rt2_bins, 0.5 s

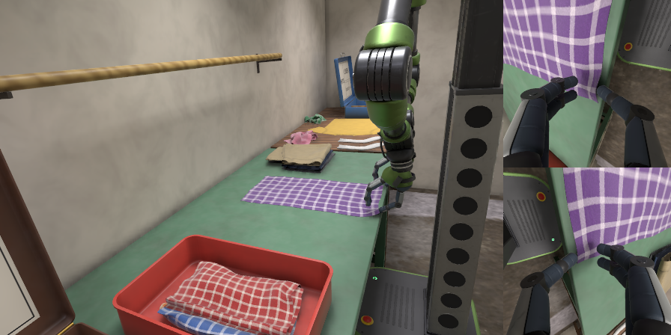R 130 -20 33, 50 0 -86, 86 1 50, 28, tips 0 -23 145, 12 22 147, -12 22 147. L 130 195 33, 50 0 -86, -86 0 -50, 28, tips 0 23 145, 12 -22 147, -12 -22 147. Base. Camera 41 1173 521, 45 -83 -33, -89 -45 -10

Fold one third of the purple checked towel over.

0 120 128 139 128 156 128 198 128 128 128 128 128 128 128 128 128 120 128 139 129 155 128 198 128 128 128 128 128 128 128 128 128 128 128 128
